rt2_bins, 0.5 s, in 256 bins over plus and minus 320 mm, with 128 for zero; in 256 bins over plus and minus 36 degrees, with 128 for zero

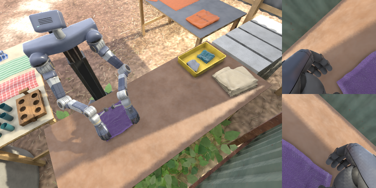R 644 -40 861, 0 0 -100, 100 7 0, 48, tips 15 17 124, 21 79 125, 4 80 125, -13 80 122, -27 82 109. L 649 176 867, 0 0 -100, -100 0 0, 49, tips 15 -15 124, 21 -78 125, 4 -79 125, -13 -80 122, -27 -81 110. Base. Camera 1130 97 1959, -50 20 -84, 50 86 -9

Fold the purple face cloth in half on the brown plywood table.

0 135 123 126 128 129 130 127 128 128 128 128 128 128 128 128 128 128 128 128 128 128 128 129 121 125 128 128 130 127 128 128 128 128 128 128 128 128 128 128 128 128 128 128 128 128 128 128
